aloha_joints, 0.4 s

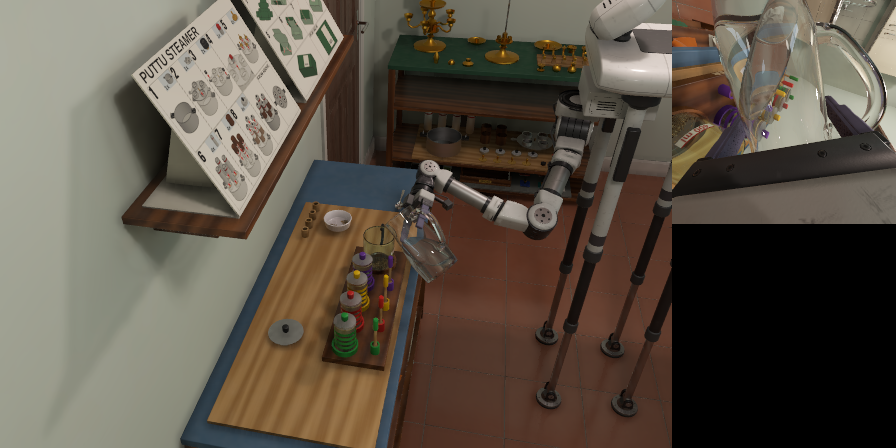R joints -79 64 78 103 7 -105 164, 701 451 981, 10 93 -34, -43 35 83, 104. Torso joints 642. Base. Camera 579 1915 2113, 18 -78 -60, -98 -21 -2
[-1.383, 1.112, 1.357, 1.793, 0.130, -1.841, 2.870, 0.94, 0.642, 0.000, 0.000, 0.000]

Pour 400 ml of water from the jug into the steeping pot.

[-1.351, 1.195, 1.418, 1.730, 0.085, -1.889, 2.920, 0.85, 0.643, 0.000, 0.000, 0.000]
